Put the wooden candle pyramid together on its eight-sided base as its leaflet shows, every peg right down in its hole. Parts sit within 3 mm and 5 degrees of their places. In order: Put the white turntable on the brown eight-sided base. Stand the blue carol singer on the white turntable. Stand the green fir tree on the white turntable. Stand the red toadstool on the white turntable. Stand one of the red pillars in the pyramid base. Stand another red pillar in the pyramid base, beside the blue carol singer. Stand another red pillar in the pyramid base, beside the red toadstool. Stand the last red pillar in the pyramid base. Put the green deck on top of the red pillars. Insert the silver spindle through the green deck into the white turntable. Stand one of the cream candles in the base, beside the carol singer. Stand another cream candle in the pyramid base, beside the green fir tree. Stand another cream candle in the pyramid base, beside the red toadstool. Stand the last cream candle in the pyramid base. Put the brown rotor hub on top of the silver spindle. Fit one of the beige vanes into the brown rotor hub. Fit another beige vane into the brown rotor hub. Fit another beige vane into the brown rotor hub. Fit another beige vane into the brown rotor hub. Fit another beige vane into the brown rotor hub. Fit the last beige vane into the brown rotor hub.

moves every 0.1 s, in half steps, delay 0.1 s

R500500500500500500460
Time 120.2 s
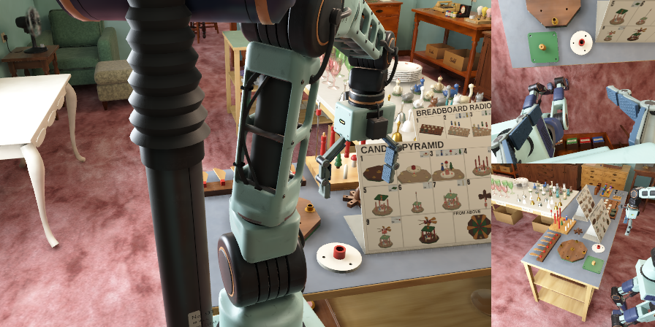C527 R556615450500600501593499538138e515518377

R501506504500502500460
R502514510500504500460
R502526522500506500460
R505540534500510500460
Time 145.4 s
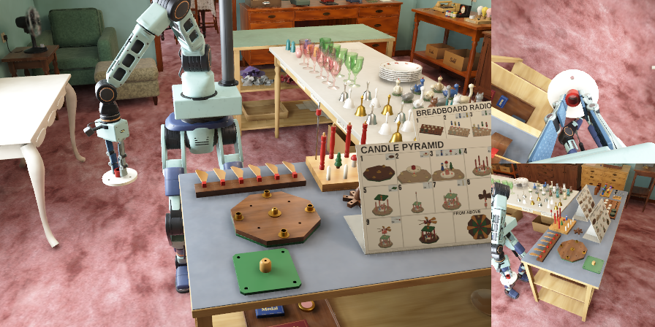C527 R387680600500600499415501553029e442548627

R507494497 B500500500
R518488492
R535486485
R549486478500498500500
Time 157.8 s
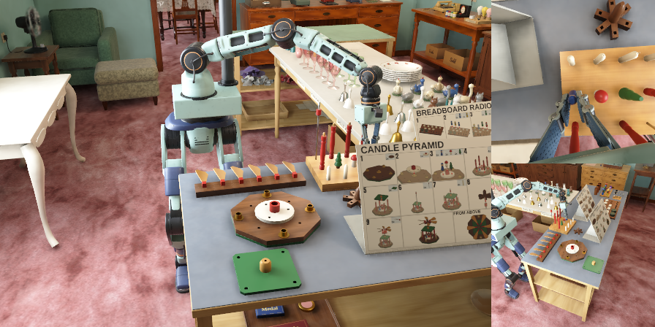C527 R611679621507598484406501466016e536583677

R500494500
R500488500e501498506
R500482500
R500476500
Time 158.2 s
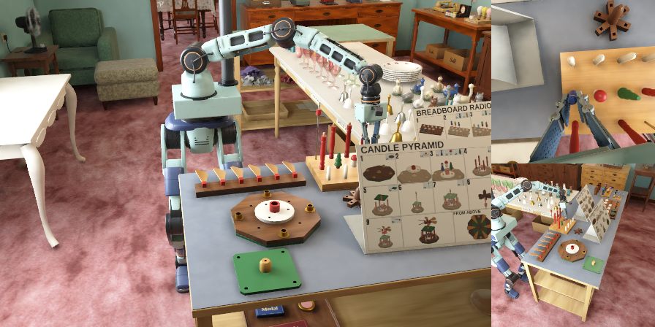C527 R611677621507598484406501465016e535583677

R497462497
R492448491
R473436475501504502500
R451430454501506502500
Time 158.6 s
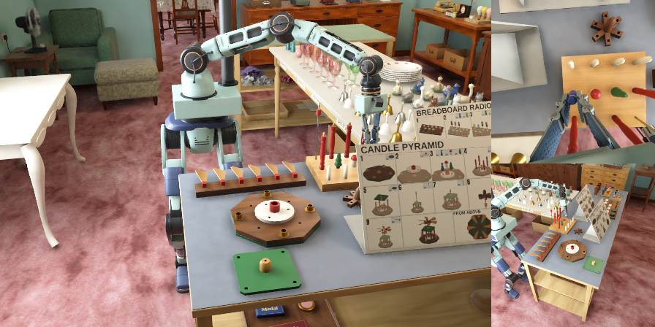C527 R609667620507598484406501466016e534578678

R428444436500508500500
R413462421500512500500
R404480411501514502500e471462474
R404492411501516502500
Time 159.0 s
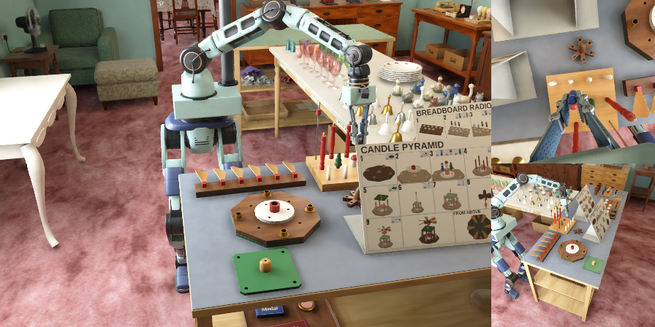C527 R593656604506598484404501473016e527565674

R401496410499518503500
R403496409498518501500
R404496411500518500500
R405496413500518500500
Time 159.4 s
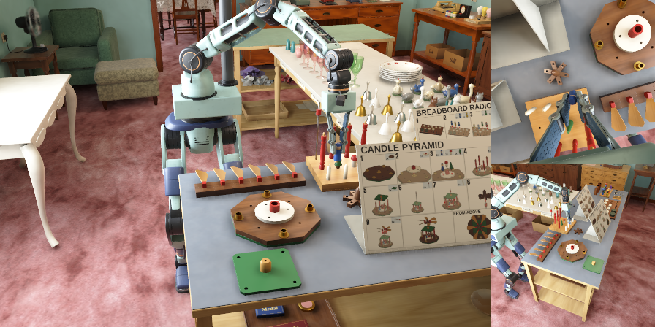C527 R571656584503598483401501486016e522560666

R401498410499518503500e477502453
R404498411499518503500e478508451
R404498411500518500500e474510446
R403496409500518500500
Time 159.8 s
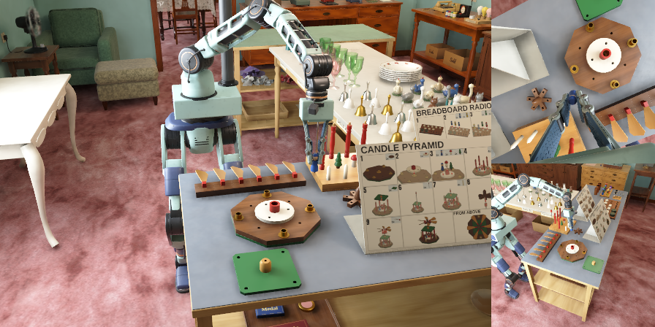C527 R550655565500599483400500500016e516560654

R401500410498516501500
R403506409498514501500
R408526416497512499500
R419546424498510501500
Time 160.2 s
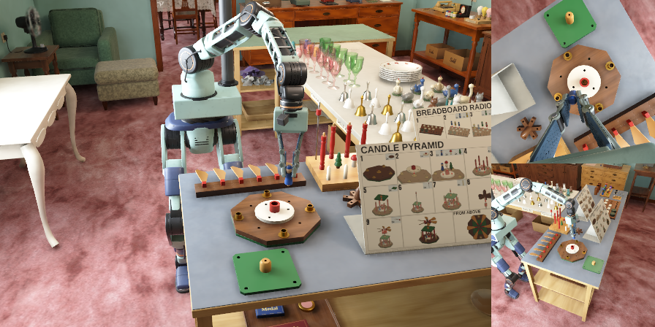C527 R528656545498599483401500512016e509564640

R441562445498508501500
R464568468
R485552485497502499500
R496534495
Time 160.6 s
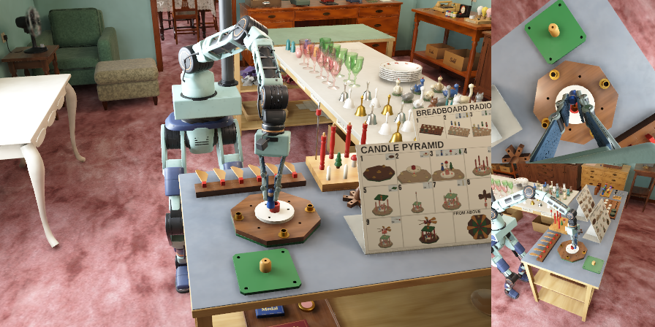C527 R517669534497599483401500516016e503573629

R498516501
R500508500
hold
R500500500
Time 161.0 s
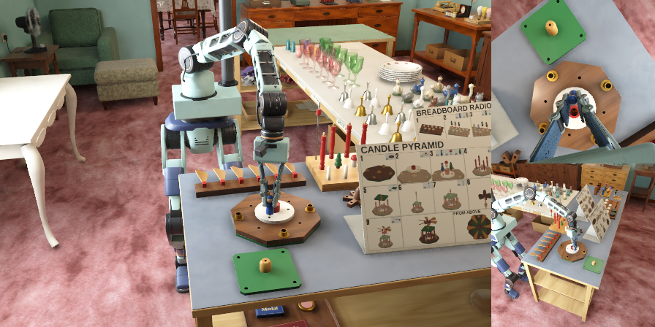C527 R517673534497598482401500517016e503575628

hold
hold
hold
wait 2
R500502500502500499500
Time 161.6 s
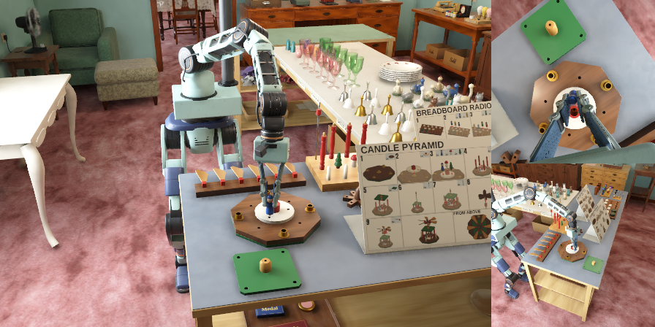C527 R517673534497598482401500517016e503575628

R498506501
R499510503e507508501
R501512502
R500512500
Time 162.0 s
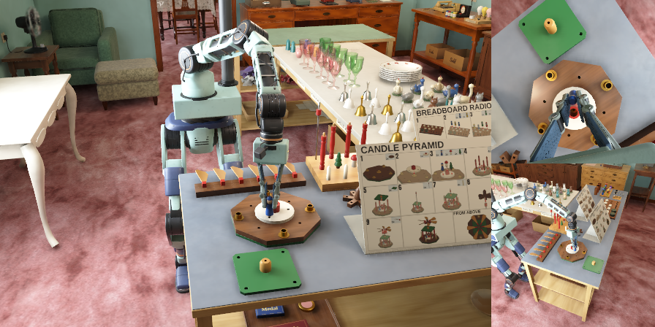C527 R516674534498599483401500517016e503576628

R500512500
R500512500
R500510500
R500506500
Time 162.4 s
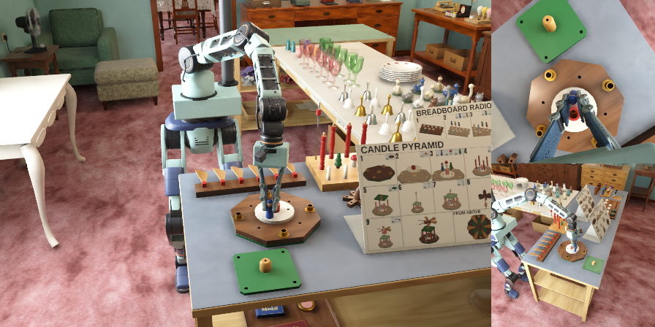C527 R517677534497599483401500517016e504578627

hold
hold
R500502500500500500520
hold
hold
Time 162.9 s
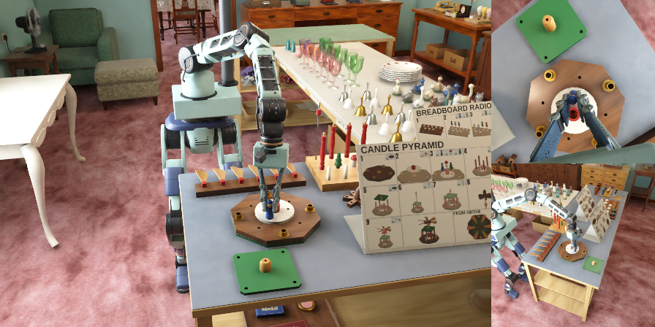C527 R516677534498598483401500517016e504578627

R500500500
hold
hold
R500492500
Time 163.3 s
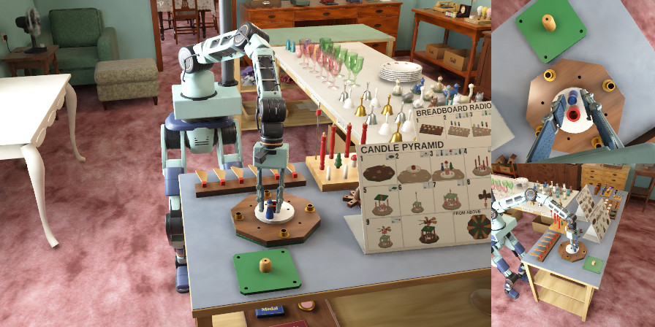C527 R516677534498599483401500517036e504578627

R500480500
R500462500
R500448500
R512438508500502500500
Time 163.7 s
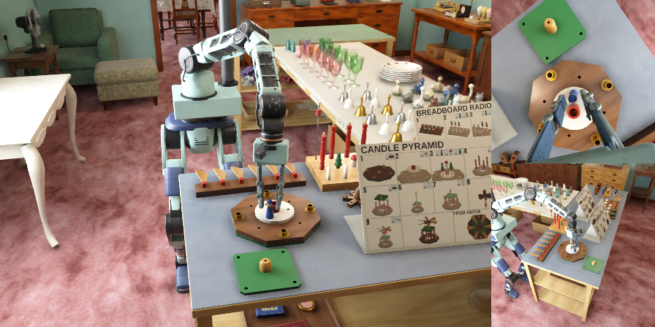C527 R516673534498598483401501517036e504576628

R533434525503506501500
R553436540503508501506
R568444551504512500500
R574454559504516500500
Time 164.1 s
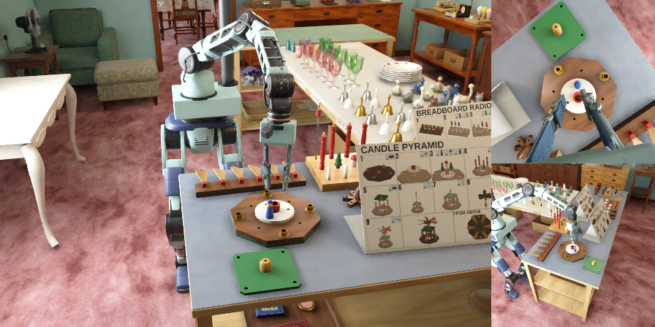C527 R523659539497599484402500520039e505569634

R579458559504516498500
R578460562505518498500
R577464566506520499500e530498537
R575468570506522499500e530500539
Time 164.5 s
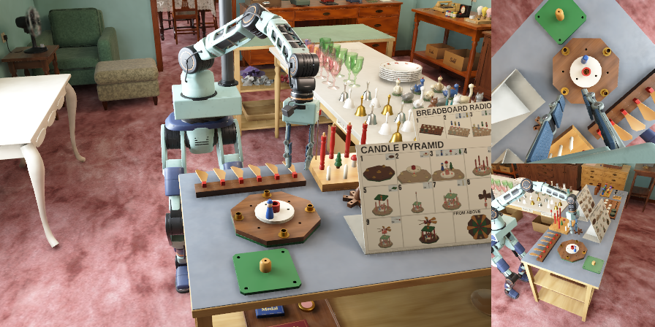C527 R540649553496599487405501533042e511565642

R574472574505522498500
R570474579505522498500
R565478583505524498500
R563484588505524498500
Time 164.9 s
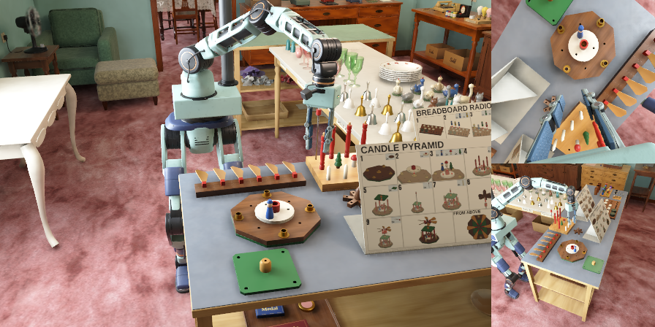C527 R556642569496600492412500548042e517564651

R557490589505522498500
R551494591507522495500
R549498596505522496500
R546512594505520498500e516492561
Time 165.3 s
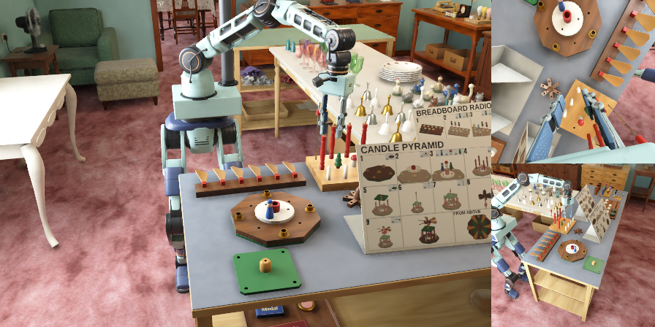C527 R569640589498600496422501563042e521560663

R544528590505516498500
R537548580504514498500
R531568570502512499500
R522578549501508497500
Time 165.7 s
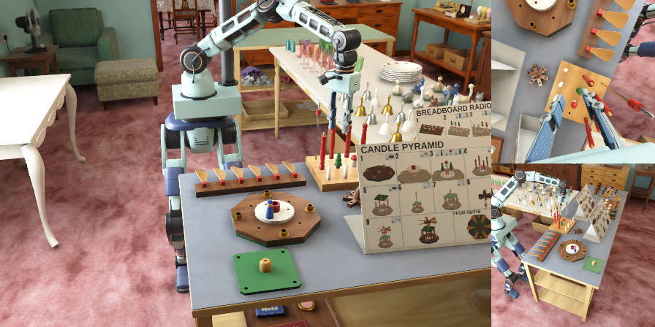C527 R578646609499600499431500573042e524559676

R512578527501506497500
R505562511
R502546505
R501528502
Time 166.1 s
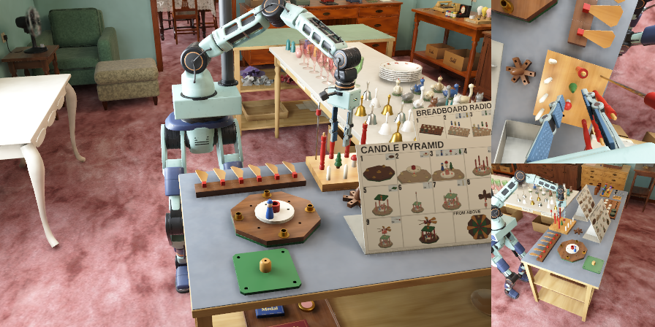C527 R582662616500600500435500576042e528564679

R500510500
R500502500
hold
hold
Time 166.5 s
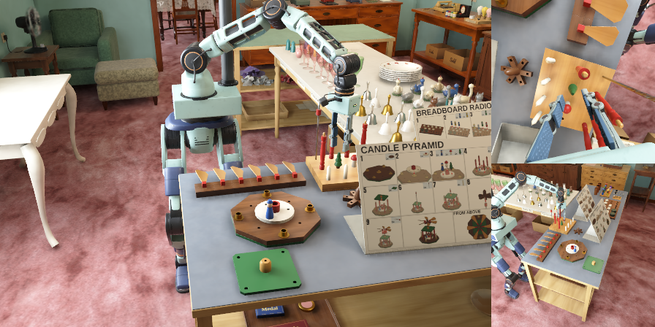C527 R582666616500600500435500576042e529565679

R500500500
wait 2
R502514499
R501530497e508518499
R501544497e513526499
R500554500
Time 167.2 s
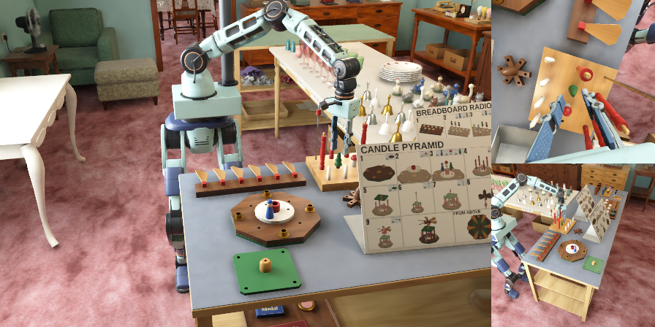C527 R582670616500600500435500576042e529567679

R500556500
R498554501
R500538500
R500520500
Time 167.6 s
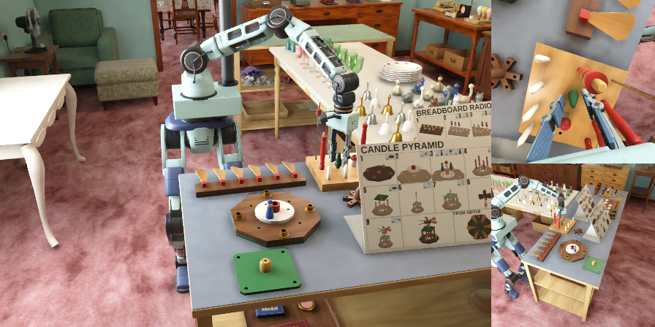C527 R582682616500600500435500576042e532573678

hold
hold
hold
R500500500500502500475
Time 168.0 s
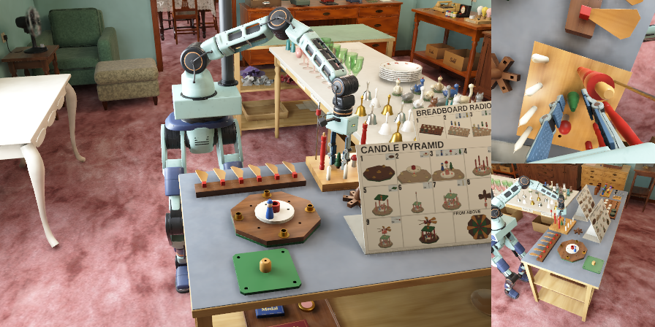C527 R582683616500600500435500576042e532574677

hold
hold
hold
hold
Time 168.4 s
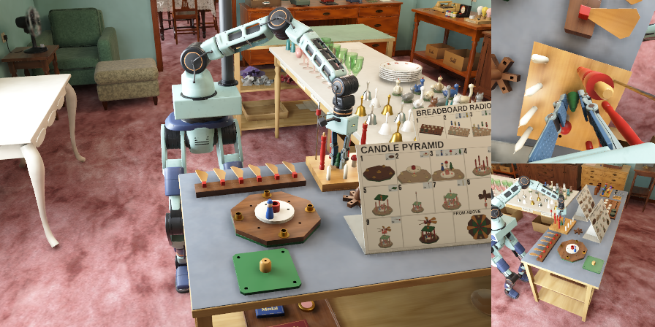C527 R582683616500600500436500577026e533574677

hold
R500496500
R500492500
R500486500
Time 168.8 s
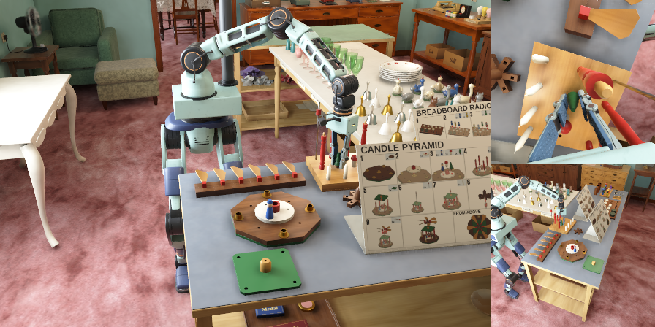C527 R582683616500600500436500577026e532574677

R500478500
R500468500
R500456500
R499438498
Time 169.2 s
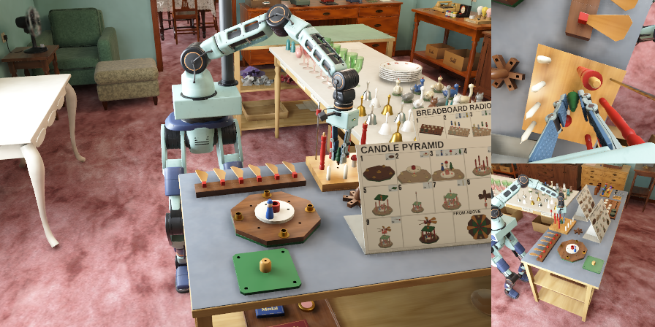C527 R582677616501600500436501577026e531571678

R499418494502502499500e484466507
R494408481
R487410460501504502500
R478430435501508502500
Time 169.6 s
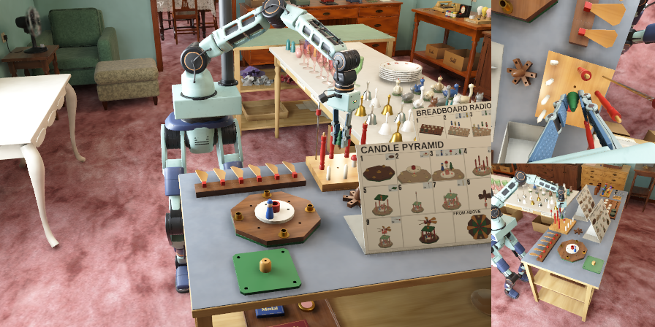C527 R581659613501600500437501577026e528564679

R470464413500510500500
R465496400500510500500
R462520399500512500500
R459532402500514500500
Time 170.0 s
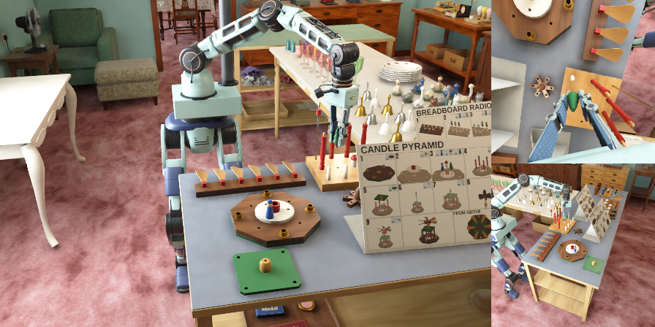C527 R574653594500600500443500582026e525565666

R454534405499514498500
R444534409499514498500e484538439
R438534414499514498500
R433534418498512501500
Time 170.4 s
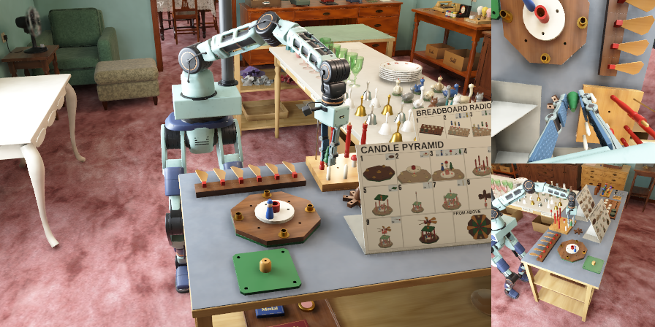C527 R563660573500600501452499588026e522574650

R427532423498512501500
R423534429498512501500
R422534432499512498500
R424534437499510498500
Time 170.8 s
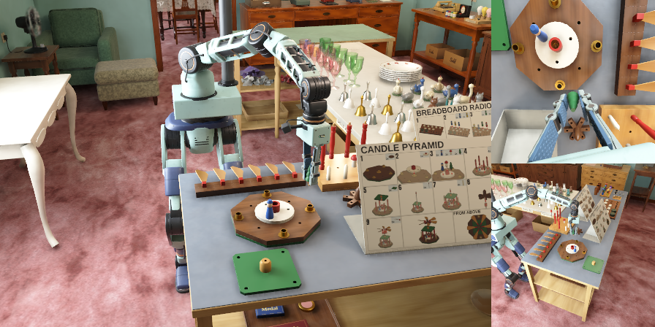C527 R546667557500600501460499592026e516580638

R429534444498508501500
R447532458498506501500
R466528473
R480522485
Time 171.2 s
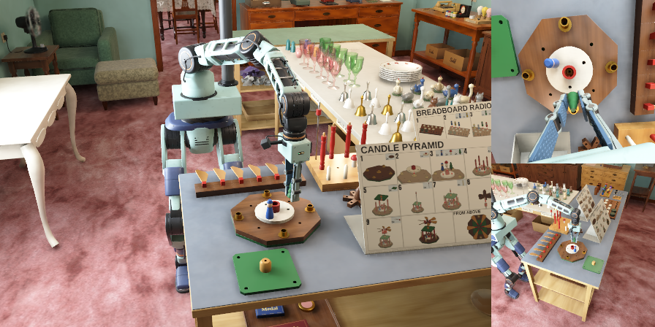C527 R533675546500600500465500594026e509586628

R492510492
hold
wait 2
R500500500
hold
